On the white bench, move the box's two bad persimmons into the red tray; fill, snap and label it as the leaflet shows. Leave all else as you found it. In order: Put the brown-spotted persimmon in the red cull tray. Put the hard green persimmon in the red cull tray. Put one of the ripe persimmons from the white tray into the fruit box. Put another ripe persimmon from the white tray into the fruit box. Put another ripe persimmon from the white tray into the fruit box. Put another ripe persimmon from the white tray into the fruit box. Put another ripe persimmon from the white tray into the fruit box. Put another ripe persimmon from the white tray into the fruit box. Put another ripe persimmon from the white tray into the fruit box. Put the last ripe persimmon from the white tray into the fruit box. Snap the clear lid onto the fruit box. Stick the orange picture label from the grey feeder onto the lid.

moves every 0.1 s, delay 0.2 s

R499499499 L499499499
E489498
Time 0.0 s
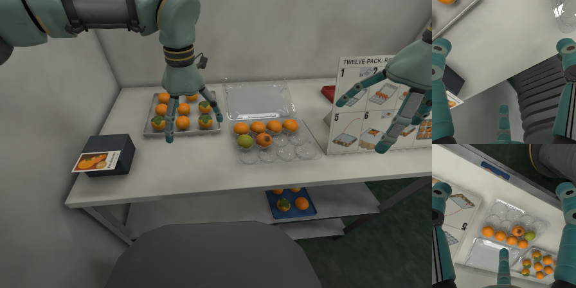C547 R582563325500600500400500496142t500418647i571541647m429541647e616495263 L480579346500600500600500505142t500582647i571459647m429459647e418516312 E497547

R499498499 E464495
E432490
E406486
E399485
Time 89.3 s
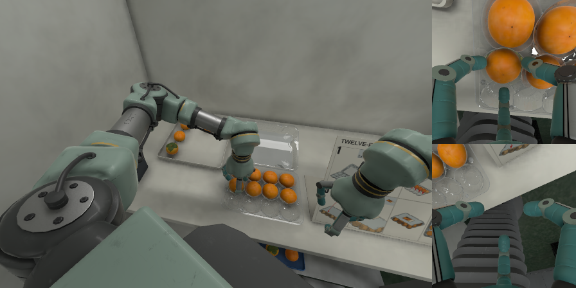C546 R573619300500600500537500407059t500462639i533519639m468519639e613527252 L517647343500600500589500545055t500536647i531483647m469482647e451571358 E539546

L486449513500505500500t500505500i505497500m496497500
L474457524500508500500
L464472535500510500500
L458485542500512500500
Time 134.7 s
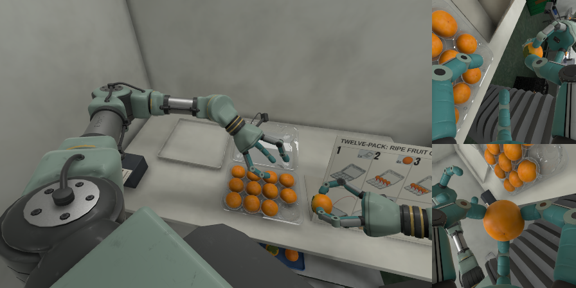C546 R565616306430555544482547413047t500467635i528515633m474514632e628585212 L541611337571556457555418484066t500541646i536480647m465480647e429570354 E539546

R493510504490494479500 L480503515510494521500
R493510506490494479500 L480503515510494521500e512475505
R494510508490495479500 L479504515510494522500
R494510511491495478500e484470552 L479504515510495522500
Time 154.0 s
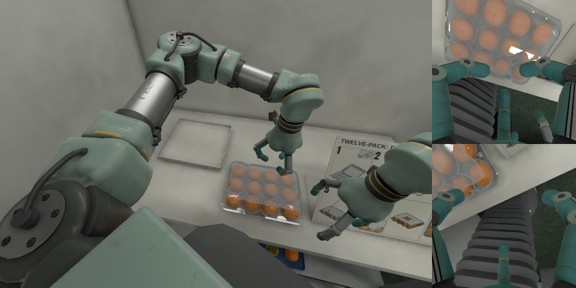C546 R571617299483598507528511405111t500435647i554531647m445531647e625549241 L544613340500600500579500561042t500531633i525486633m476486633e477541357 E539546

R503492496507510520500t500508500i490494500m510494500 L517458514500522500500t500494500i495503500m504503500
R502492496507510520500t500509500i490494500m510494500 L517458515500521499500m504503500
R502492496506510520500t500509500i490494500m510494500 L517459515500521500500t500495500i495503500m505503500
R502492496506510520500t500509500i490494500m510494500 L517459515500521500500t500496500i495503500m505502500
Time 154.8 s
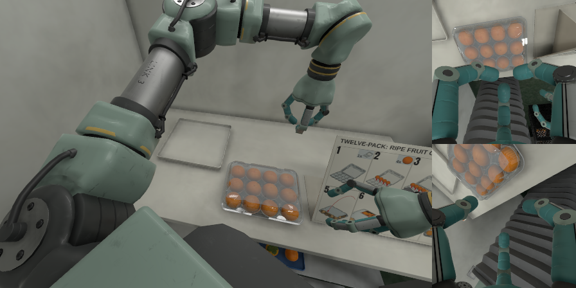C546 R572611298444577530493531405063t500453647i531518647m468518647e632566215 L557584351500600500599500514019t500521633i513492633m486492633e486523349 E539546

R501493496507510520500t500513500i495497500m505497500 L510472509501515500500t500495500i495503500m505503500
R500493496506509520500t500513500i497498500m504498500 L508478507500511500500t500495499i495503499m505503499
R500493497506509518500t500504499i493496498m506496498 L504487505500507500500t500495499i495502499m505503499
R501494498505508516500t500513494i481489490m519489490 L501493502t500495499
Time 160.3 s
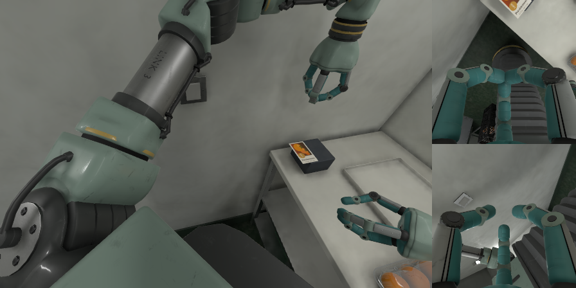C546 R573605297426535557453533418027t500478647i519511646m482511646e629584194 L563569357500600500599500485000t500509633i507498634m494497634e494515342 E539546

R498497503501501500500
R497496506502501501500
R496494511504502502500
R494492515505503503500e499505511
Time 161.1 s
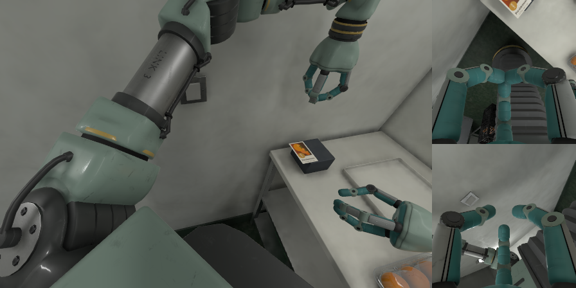C546 R571603302426529561449536422027t500478647i519511646m482511646e629585197 L563569357500600500599500485000t500509633i507498634m494497634e494515342 E539546

R494485534510509507500e497509523
R495484537510511507500e496510525
R496483539510512508500e495510527
R498484541509514508500e493510529
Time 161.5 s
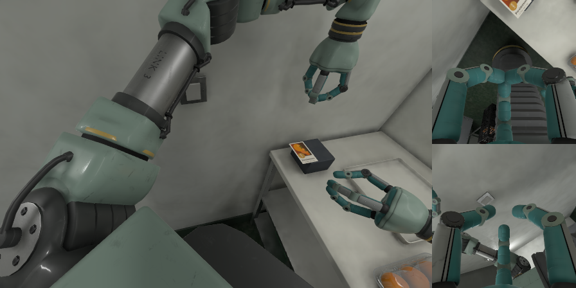C546 R570598313430517570440540430027t500478647i519511646m482511646e628588203 L563569357500600500599500485000t500509633i507498634m494497634e494515342 E539546

R499485542508516508500e492510530
R500488543507517507500e490511532
R502491543506519507500
R503495543504520506500e488510535
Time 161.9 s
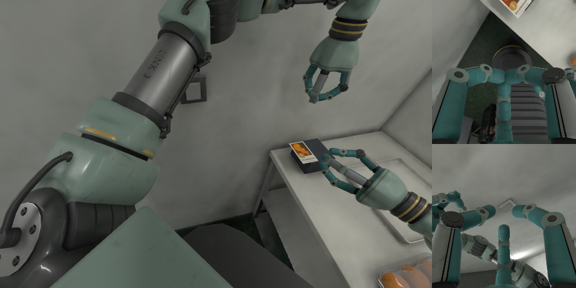C546 R570591329443501582425540448027t500478647i519511646m482511646e625591215 L563569357500600500599500485000t500509633i507498634m494497634e494515342 E539546

R504499542502521505500e486509536
R504505540500522504500e485509536
R504510538497522502500e483508537
R503514534495522501500e482507537
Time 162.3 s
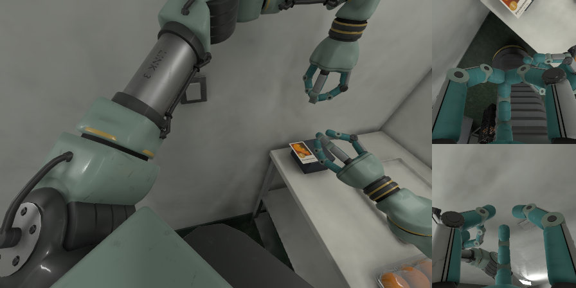C546 R572590343461493592413536466027t500478647i519511646m482511646e622593224 L563569357500600500599500485000t500509633i507498634m494497634e494515342 E539546

R502518531493522499500
R500522527491522497500
R499525523489522495500
R497526518487521494500
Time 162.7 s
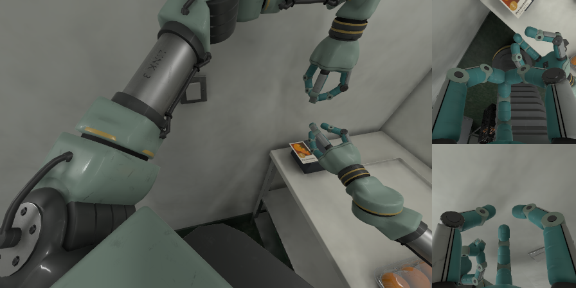C546 R574595356487497599407534488027t500478647i519511646m482511646e617596236 L563569357500600500599500485000t500509633i507498634m494497634e494515342 E539546

R496528512485519492500
R496528507484518490500e476500531
R498528502483518488500e477499529
R500527497483517487500e477500526
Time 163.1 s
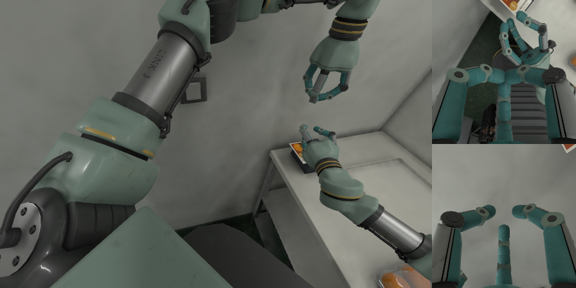C546 R575605364512512599408539506027t500478647i519511646m481511646e609597248 L563569357500600500599500485000t500509633i507498634m494497634e494515342 E539546

R501525493483516486500e478502523
R500523490482514485500e478502521
R498519488482512485500e479501520
R497515486482511485500e479500518
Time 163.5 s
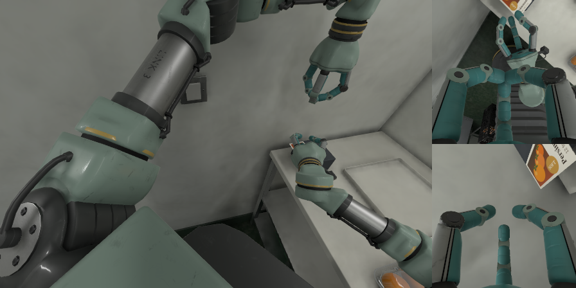C546 R575615363534528590418555514027t500478647i519511646m481511646e601598257 L563569357500600500599500485000t500509633i507498634m494497634e494515342 E539546

R496511486483509485500e480500517
R495508486484508485500e481499515
R495506487485506486500e482500514
R494503488486505487500e484498513
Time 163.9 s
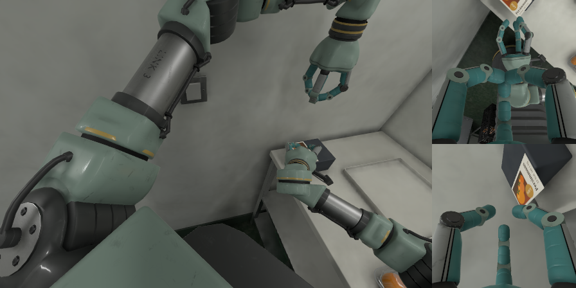C546 R575622359551538577431572511027t500478647i519511646m481511646e594599263 L563569357500600500599500485000t500509633i507498634m494497634e494515342 E539546

R494502489487504488500e485499511
R494500490489503488500e487499510
R494498491490502490500e488499508
R495498492492501491500e490498508
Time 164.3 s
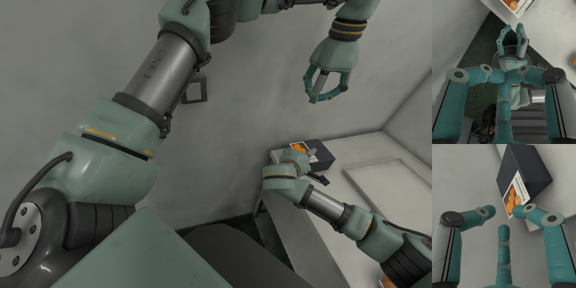C546 R573624355562541567444583501027t500478647i519511646m481511646e588599267 L563569357500600500599500485000t500509633i507498634m494497634e494515342 E539546

R496497494493501493500e492498506
R497498495495501494500e494498505
R497497496
R498498497498500498500
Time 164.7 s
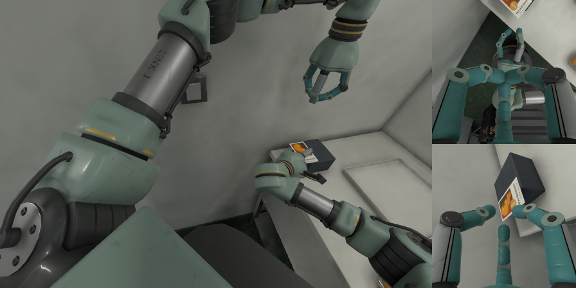C546 R572624352568540561454589493027t500478647i519511646m481511646e584599270 L563569357500600500599500485000t500509633i507498634m494497634e494515342 E539546

hold
hold
R500498498
hold
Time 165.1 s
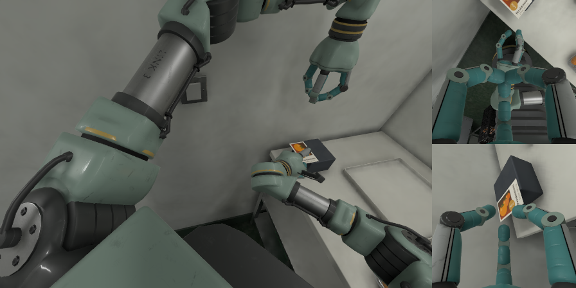C546 R571624352570540560457590490027t500478647i519511646m481511646e583599270 L563569357500600500599500485000t500509633i507498634m494497634e494515342 E539546

hold
hold
hold
R502498497
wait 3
R503510500501500497500
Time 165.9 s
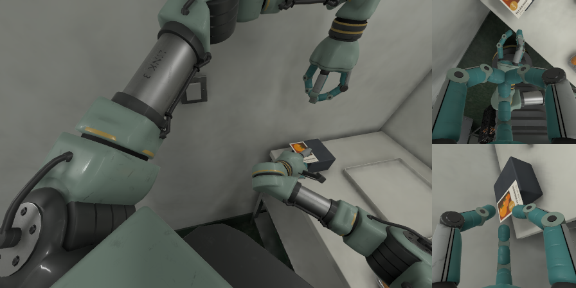C546 R572624351570540560457590490027t500478647i519511646m481511646e584599270 L563569357500600500599500485000t500509633i507498634m494497634e494515342 E539546

R505522503502501494500
R508535505503501492500
R509538506503500491500
R511533507502500492500
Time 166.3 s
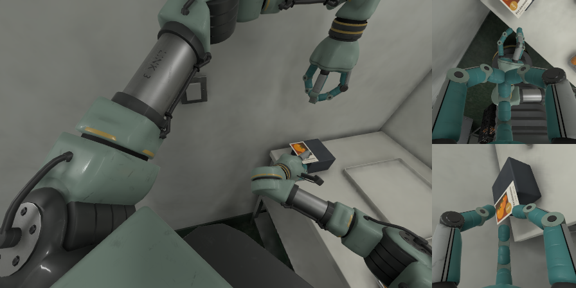C546 R573629352572536560461592491027t500478647i519511646m481511646e583600270 L563569357500600500599500485000t500509633i507498634m494497634e494515342 E539546

R512523508501500494500
R514512510
R516504510e501488507
R515499510
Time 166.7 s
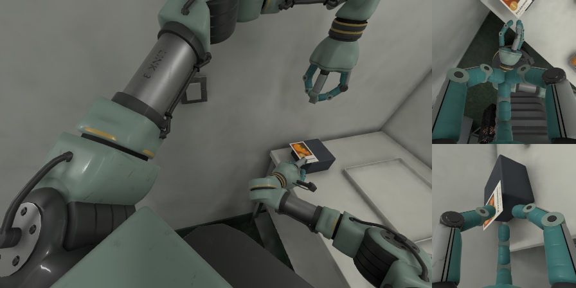C546 R578640356575528560470595493027t500478647i519511646m481511646e579602271 L563569357500600500599500485000t500509633i507498634m494497634e494515342 E539546

R512498508t500504500i497498500m503498500
R507497504t500505500i496497500m504498500
R503497501t500505500
Rt500505500i496497500m504498500
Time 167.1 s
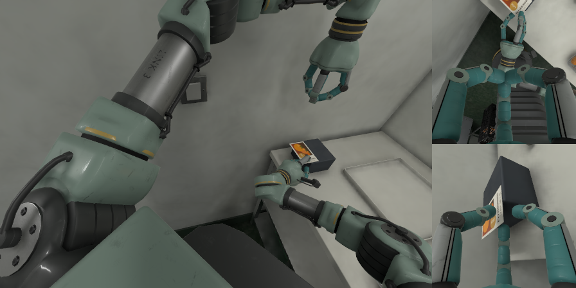C546 R582640359575528560470595493024t500480647i518510647m482510647e579599273 L563569357500600500599500485000t500509633i507498634m494497634e494515342 E539546

Rt500505500i496498500m504498500
Rt500505500i496498500m504498500
Rt500505500i495498500m504497500 Li495501497
Rt500505500i496498500m504497500
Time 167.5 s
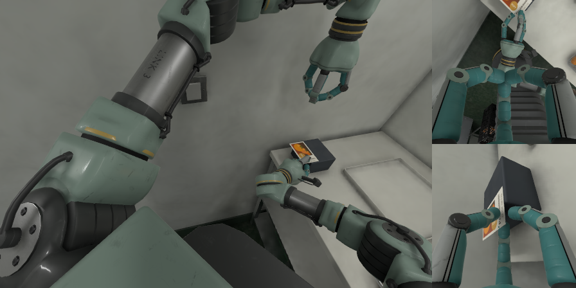C546 R582640359575528560470595493013t500486647i513507647m487508647e580598273 L563569357500600500599500485000t500509633i507498634m494497634e494515342 E539546

Rt500505500i496497500m504497500
Rt500500499i495497500m505497500
R500498499i495497500m506497500
R501495499500500501500t500499499m506496499
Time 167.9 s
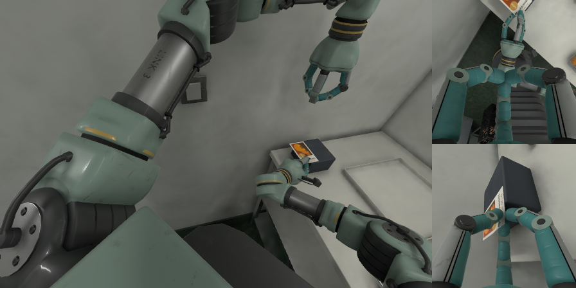C546 R582640359575528560470595493005t500490647i509505647m490506647e580598273 L563569357500600500599500485000t500509633i507498634m494497634e494515342 E539546

R502491500t500514494i485491490m517491489
R502487502500500502500t500526485i472484475m529484474
R502486503500500502500t500534475i464479459m537479458
R501483505500500503500i465480461m535479461
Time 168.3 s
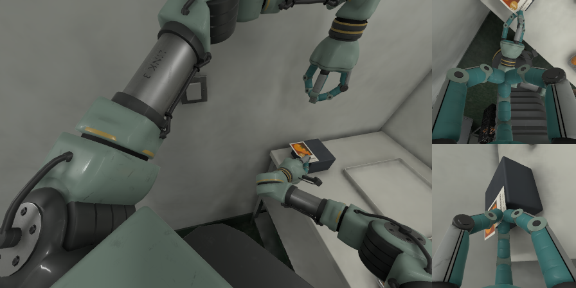C546 R582639360575529560469595493000t500491646i505503647m494504647e580598273 L563569357500600500599500485000t500509633i507498634m494497634e494515342 E539546

R501481507499500503500i465480461m535479461
R500479508499500504500t500531477
R500476509499500504500
R501474509500500503500
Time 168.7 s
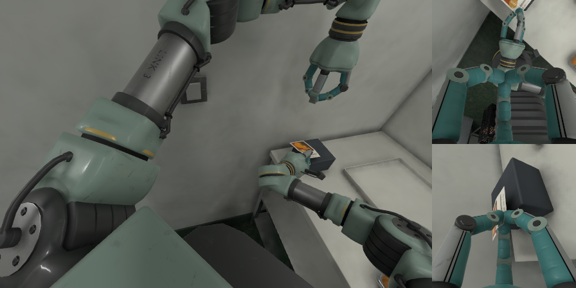C546 R583633362574532559465593492000t500493645i504503646m495503646e582593274 L563569357500600500599500485000t500509633i507498634m494497634e494515341 E539546

R501473510500500503500e501479508
R501471511
R501470511
R501471511
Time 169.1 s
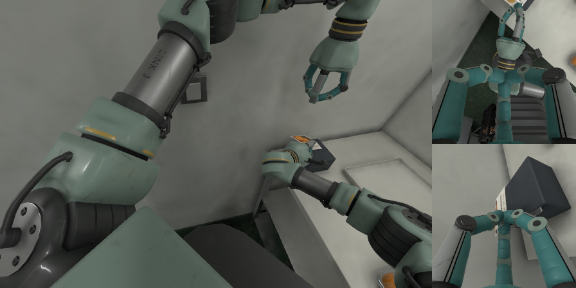C546 R583625366572535559462592492000t500493645i504503646m495503646e582589276 L563569357500600500599500485000t500509633i507498634m494497634e494515342 E539546

R501475509
R501483505
hold
Lt500498499
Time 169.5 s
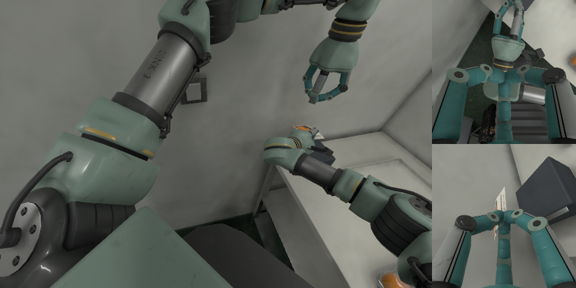C546 R583616370572535559462592492000t500493645i504503646m495503646e582582279 L563569357500600500599500485000t500509633i507498634m494497634e494515342 E539546

R500498498
hold
hold
B500499494
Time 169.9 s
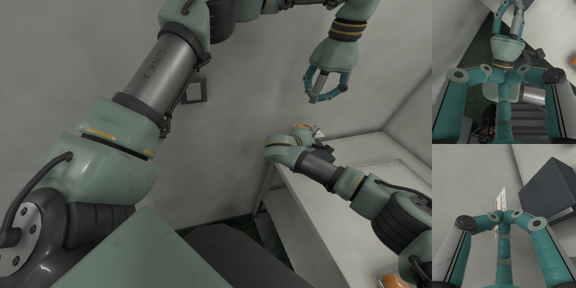C546 R583615371572535559462592492000t500493645i504503646m495503646e582582279 L563569357500600500599500485000t500509633i507498634m494497634e494515342 E539546

B501498482
B501497469
B501496458
B501494447
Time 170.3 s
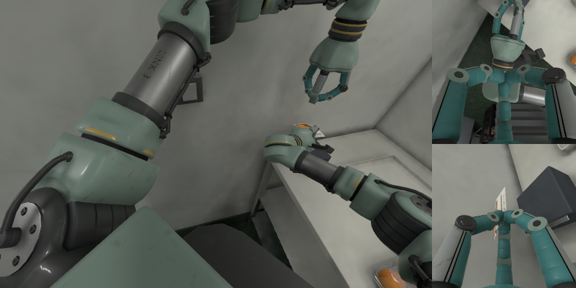C546 R584615370572535559462592492000t500493645i504503646m495503646e582582280 L564569357500600500599500485000t500509633i507498634m494497634e494515341 E539546

B502493438
B502492431
B502492425
B502491422
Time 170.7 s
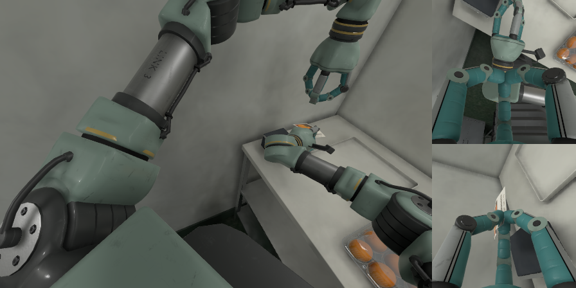C546 R584615370572535559462592492000t500493645i504503646m495503646e582582279 L564569356500600500599500485000t500509633i507498634m494497634e495515341 E539546

B502491422
B502492425
B502492428
B501493434
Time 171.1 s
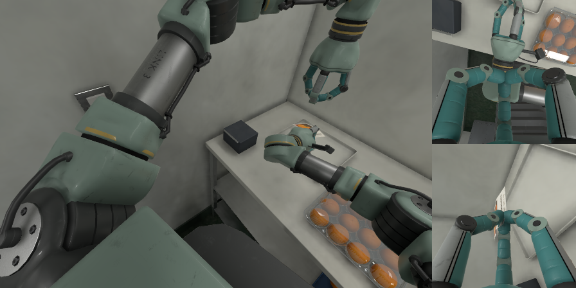C546 R583615370572536559462592492000t500493645i504503646m495503646e580582281 L563569356500600500599500485000t500509633i507498634m494497634e490515341 E539546

B501494442
B501495452
B501496464
B501497476
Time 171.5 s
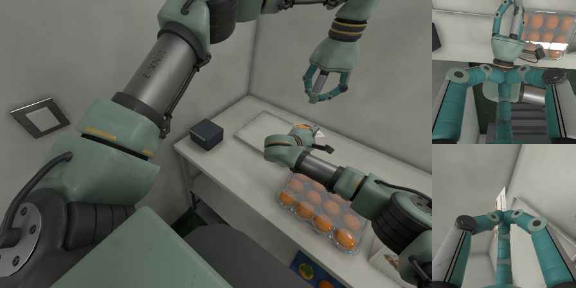C546 R583615371572535560461592492000t500493645i504503646m495503646e580582281 L563569356500600500599500485000t500509633i507498634m494497634e491515342 E539546

B501499489
hold
hold
hold
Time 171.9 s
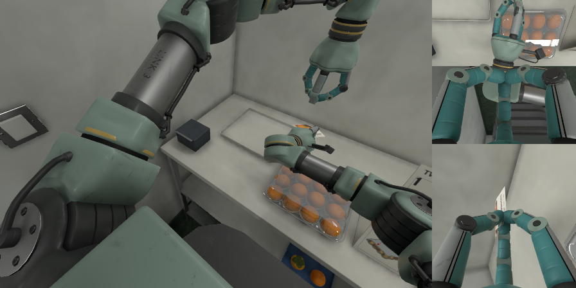C546 R583615371572536560461592492000t500493645i504503646m495503646e581582279 L563569357500600500599500485000t500509633i507498634m494497634e494515342 E539546

hold
hold
hold
hold
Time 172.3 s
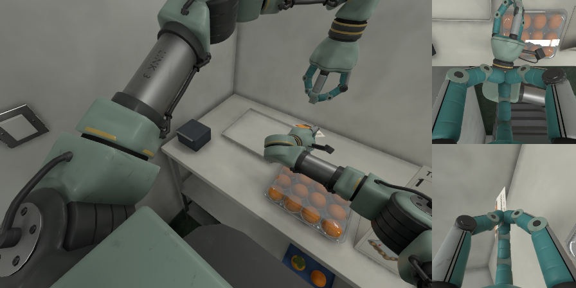C546 R584615371572535559462592492000t500493645i504503646m495503646e582582279 L563569357500600500599500485000t500509633i507498634m494497634e494515342 E539546

hold
hold
E495500
E474499
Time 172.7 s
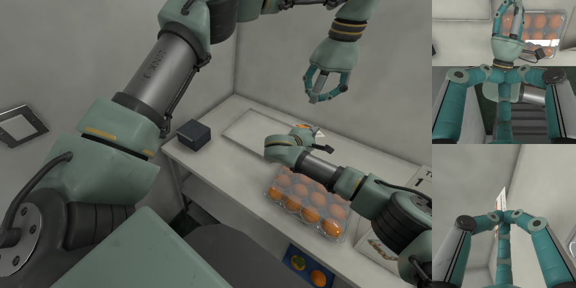C546 R584615371572535559462592492000t500493645i504503646m495503646e582582279 L563569357500600500599500485000t500509633i507498634m494497634e494515342 E539546

E442499
E409498
E388498
Rt500530477 E386498
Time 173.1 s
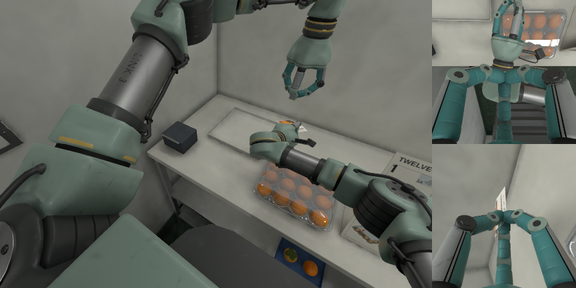C546 R564615381563535569463592487000t500493645i504503646m495503646e574582290 L546569364500600500600500499000t500509633i507498634m494497634e479515340 E531546

Ri466479462m534479462 E402498
Rt500529477i467479462m533479462 E435499
Ri468479462
Rm532480462
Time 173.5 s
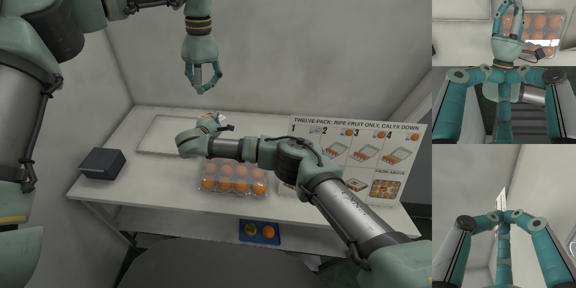C546 R486616394524535590474592471000t500493645i504503646m495503646e538582319 L478569371500600500589500546000t500509633i507498634m494497634e431515318 E503545

Rt500528477i469480462m531480462
Ri470479463m530479463
Rt500527477i471479463m529479463
Rt500526478i472479464m529479464
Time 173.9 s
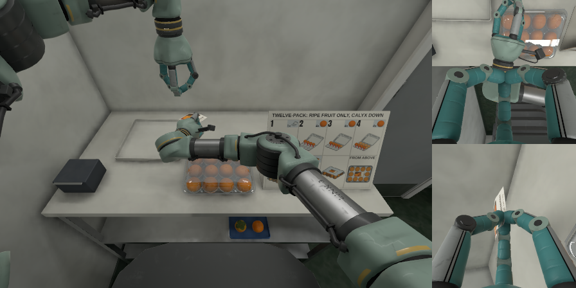C546 R478616394519535591475592470000t500494644i504503644m495504645e534582321 L471569370500600500587500550000t500509633i507498634m494497634e427515315 E500545

Ri470479465m530480465
R503498494500497500500t500527480
R506498488500493500500i469480466m531480466
R509498480500488500500t500528480i468480466m532480466
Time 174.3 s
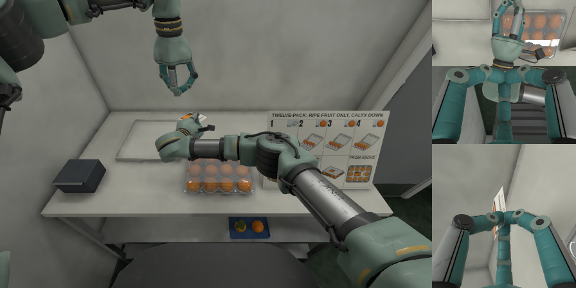C546 R478616394519535592475592470000t500493643i505503643m495503643e534582321 L471569370500600500587500550000t500509633i507498634m494497634e427515315 E500545

R512497474500484500500
R513497469500480500500i467480466m533480466
R514497466500479500500t500528480 L502499498
R514498465500478500500 L504507498500498500500
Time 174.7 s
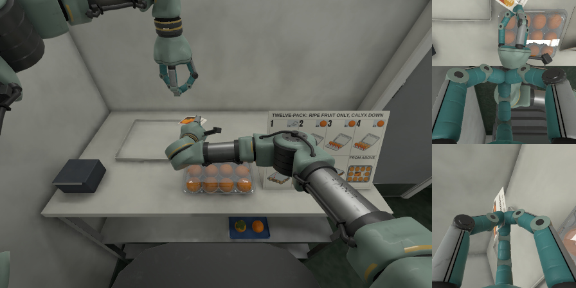C546 R481615386502535593481592466000t500494643i505503644m495504644e549582323 L471569370500600500587500550000t500509633i507498634m494497634e427515315 E500545

R514497465500478500500t500528480i466479465m534479465e550484500 L507518497500495499500
R514497465500477500500e548481498 L510532497500492498500
R514499465500478500500t500529480e547481496 L514544497499489497500
R515505467500480500500t500529479i465479464m535479464 L517553496499487496500
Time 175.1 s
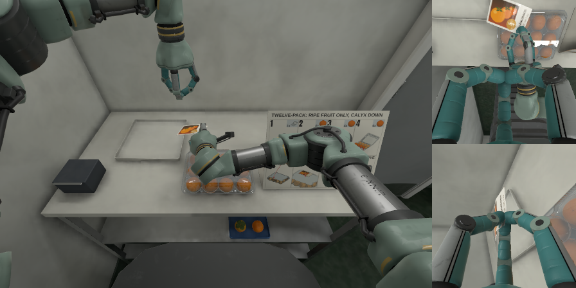C546 R484615375480535591490592462000t500494644i504504644m495504644e562579323 L473573370500600500585500553000t500509633i507498634m494497634e426517316 E500545

R518513471500483500500 L519558496499485496500
R526520476500488500500 L519559496500485496500
R533525480 L519559495499484496500
R536528484 L520559495499485496500
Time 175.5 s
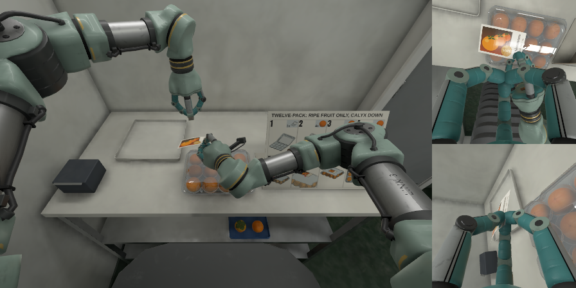C546 R489618364460535585499592461000t500495644i504504645m495505645e578575321 L479592369505600499575497566000t500509633i507498634m494497634e425528320 E500545

R534529486 L520559495499485495500
R530527488m535478463 L518557495500485496500
R525526490e518511487 L516553496500486496500
R520522492 L513543496500489497500
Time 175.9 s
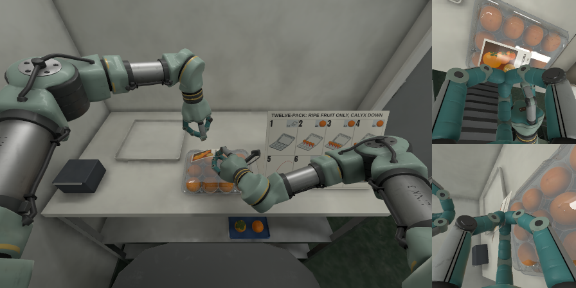C546 R501628359457535583500592461000t500495644i504504645m495505645e590580315 L485613368510600499561495579000t500509633i507498634m494497634e425542324 E500545

R515520494 L510532497500491497500
R510513496 L506519498
hold
hold
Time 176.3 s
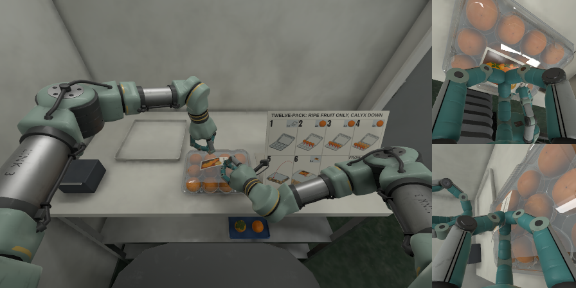C546 R508636357457535583500592461000t500495644i504504645m495505645e596584310 L490628367513599500550493586000t500509633i507498634m494497634e427554325 E500545

hold
hold
hold
R498498499
hold
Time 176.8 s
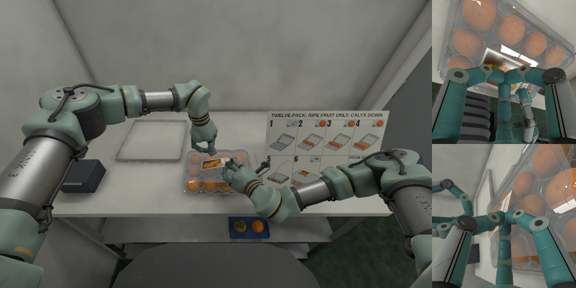C546 R509637356457535583500592461000t500495644i504504645m495505645e597585310 L491630367514599500549493587000t500509633i507498634m494497634e427556325 E500545

R498498499
hold
hold
R499499499
hold
